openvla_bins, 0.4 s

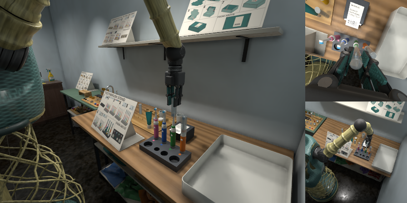R 106 0 707, 2 94 33, 72 21 -66, 24. Base. Camera 1335, -2 -95 -32

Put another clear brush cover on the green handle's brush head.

130 166 142 128 128 128 3 128 128 128
